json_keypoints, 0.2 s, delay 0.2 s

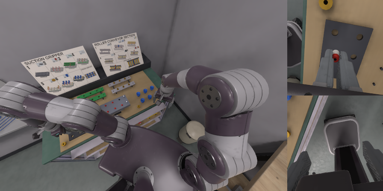R 347 36 1062, 0 0 -100, 0 -100 0, 94. L -43 562 952, 0 0 -100, 61 79 0, 12. Base. Camera 5 30 1631, 51 21 -83, 38 -92 0
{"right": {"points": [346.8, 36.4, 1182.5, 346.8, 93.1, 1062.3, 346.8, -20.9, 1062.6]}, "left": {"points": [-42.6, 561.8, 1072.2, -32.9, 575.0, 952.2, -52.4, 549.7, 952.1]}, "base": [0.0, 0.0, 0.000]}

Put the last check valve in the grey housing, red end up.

{"right": {"points": [347.4, 36.2, 1182.3, 347.2, 93.1, 1062.2, 347.2, -20.9, 1062.4]}, "left": {"points": [37.6, 523.5, 1113.0, 43.8, 530.8, 993.0, 31.6, 515.0, 993.0]}}
